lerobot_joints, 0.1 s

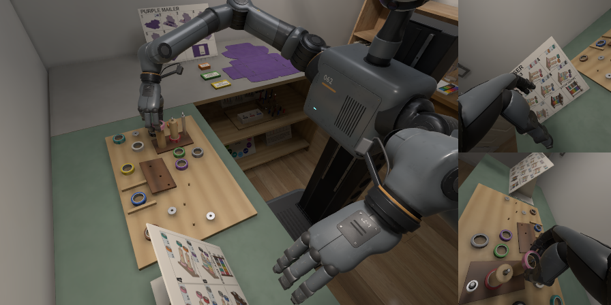R joints 92 81 -95 90 134 -52 -47, 618 -295 132, -1 0 -100, 51 86 -1, 37, tips 17 19 123, 26 73 125, 6 72 124, -14 43 57. L joints 19 73 10 131 70 -96 41, 499 322 269, 0 0 -100, -100 0 0, 96, tips 17 13 122, 29 -106 123, 6 -107 125, -18 -107 121. Torso joints 573. Base. Camera 707 388 660, -34 -62 -71, -90 44 5
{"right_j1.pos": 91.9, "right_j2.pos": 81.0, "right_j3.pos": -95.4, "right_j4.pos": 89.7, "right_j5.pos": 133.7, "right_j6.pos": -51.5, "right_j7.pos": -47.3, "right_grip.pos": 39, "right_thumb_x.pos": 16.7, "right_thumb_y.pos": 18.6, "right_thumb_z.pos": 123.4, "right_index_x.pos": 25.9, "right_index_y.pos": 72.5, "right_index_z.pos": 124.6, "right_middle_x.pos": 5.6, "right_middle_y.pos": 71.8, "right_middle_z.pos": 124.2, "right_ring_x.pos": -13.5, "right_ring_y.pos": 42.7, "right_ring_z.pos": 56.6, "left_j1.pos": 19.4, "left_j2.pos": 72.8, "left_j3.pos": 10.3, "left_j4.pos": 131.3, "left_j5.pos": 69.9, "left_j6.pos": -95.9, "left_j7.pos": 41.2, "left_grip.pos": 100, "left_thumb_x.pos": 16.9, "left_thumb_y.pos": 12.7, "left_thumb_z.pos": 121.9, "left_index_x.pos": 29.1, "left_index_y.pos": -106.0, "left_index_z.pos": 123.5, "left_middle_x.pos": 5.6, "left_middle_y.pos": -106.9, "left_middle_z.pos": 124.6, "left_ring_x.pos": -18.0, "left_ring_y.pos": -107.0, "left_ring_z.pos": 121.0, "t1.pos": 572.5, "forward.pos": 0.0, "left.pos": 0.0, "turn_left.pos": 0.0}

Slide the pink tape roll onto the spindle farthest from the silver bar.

{"right_j1.pos": 89.9, "right_j2.pos": 79.6, "right_j3.pos": -96.7, "right_j4.pos": 89.4, "right_j5.pos": 134.0, "right_j6.pos": -48.4, "right_j7.pos": -49.0, "right_grip.pos": 23, "right_thumb_x.pos": 17.6, "right_thumb_y.pos": 30.0, "right_thumb_z.pos": 121.7, "right_index_x.pos": 24.9, "right_index_y.pos": 66.0, "right_index_z.pos": 123.5, "right_middle_x.pos": 5.6, "right_middle_y.pos": 66.1, "right_middle_z.pos": 122.6, "right_ring_x.pos": -13.4, "right_ring_y.pos": 42.7, "right_ring_z.pos": 56.5, "left_j1.pos": 19.2, "left_j2.pos": 72.7, "left_j3.pos": 10.3, "left_j4.pos": 131.3, "left_j5.pos": 69.7, "left_j6.pos": -95.8, "left_j7.pos": 41.1, "left_grip.pos": 100, "left_thumb_x.pos": 16.9, "left_thumb_y.pos": 12.7, "left_thumb_z.pos": 121.9, "left_index_x.pos": 29.1, "left_index_y.pos": -106.0, "left_index_z.pos": 123.5, "left_middle_x.pos": 5.6, "left_middle_y.pos": -106.9, "left_middle_z.pos": 124.6, "left_ring_x.pos": -18.0, "left_ring_y.pos": -107.0, "left_ring_z.pos": 121.0, "t1.pos": 574.1, "forward.pos": -0.1, "left.pos": 0.0, "turn_left.pos": 0.0}
